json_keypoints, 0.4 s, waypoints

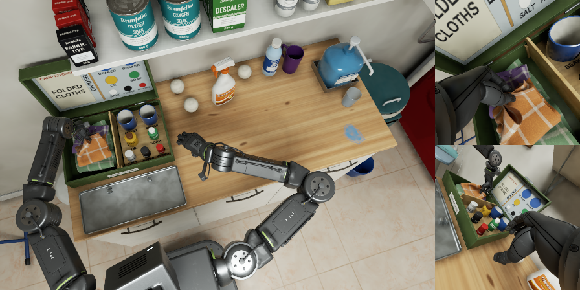R 482 -162 1070, 29 20 -94, 78 53 35, 53, tips 13 7 105, 18 72 105, 3 72 105, -10 73 102, -23 72 93. L 678 196 981, -33 -15 -93, -94 -7 34, 0, tips 14 -34 105, 19 -44 106, 7 -42 107, -11 -38 102, -23 -39 92. Base. Camera 86 -142 2077, 35 -12 -93, -30 -95 1
{"right": {"points": [447.2, -185.3, 1182.7, 454.0, -180.9, 1057.6, 510.3, -142.8, 1083.0], "thumb": [12.6, 6.6, 104.8], "index": [17.6, 71.8, 105.1], "middle": [3.4, 71.9, 105.0], "ring": [-10.2, 73.1, 102.3], "little": [-22.8, 71.6, 92.7]}, "left": {"points": [717.2, 213.4, 1092.7, 668.3, 195.2, 984.2, 687.0, 196.5, 977.4], "thumb": [13.8, -33.9, 105.3], "index": [18.9, -43.6, 106.0], "middle": [7.0, -41.5, 107.5], "ring": [-11.0, -38.0, 102.4], "little": [-23.2, -39.5, 91.7]}, "base": [0.0, 0.0, 0.000]}

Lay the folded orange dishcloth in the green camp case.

{"right": {"points": [447.2, -185.1, 1182.7, 453.8, -180.9, 1057.6, 510.3, -142.6, 1083.1], "thumb": [12.5, 7.1, 104.8], "index": [17.5, 71.9, 105.1], "middle": [3.5, 71.4, 105.3], "ring": [-10.2, 72.9, 102.3], "little": [-23.5, 74.5, 91.4]}, "left": {"points": [725.5, 213.4, 1087.6, 681.4, 195.4, 977.0, 700.4, 196.8, 971.0], "thumb": [15.4, -61.2, 92.2], "index": [15.5, -26.4, 98.6], "middle": [3.9, -30.8, 101.4], "little": [-23.1, -39.4, 91.7]}, "base": [-0.1, 0.0, 0.000]}
